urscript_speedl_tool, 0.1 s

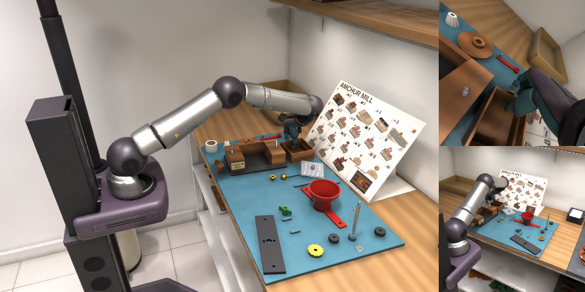R 254 705 1187, 0 100 0, -28 0 96, 20, tips 15 22 125, 15 72 125, 6 43 74, -10 41 66, -21 39 60. Base. Camera 748, -3 51 86, 100 5 0

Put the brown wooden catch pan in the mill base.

speedl(in_tool([0.000, 0.000, 0.000, 0.00, 0.00, 0.00]), a=5)
rq_move(218)
set_thumb([0.001, 0.022, 0.000])
set_index([0.001, -0.022, 0.001])
set_middle([0.000, 0.000, 0.000])
set_ring([0.000, 0.000, 0.000])
set_little([0.000, 0.000, 0.000])
set_base([0.000, 0.000, 0.00])
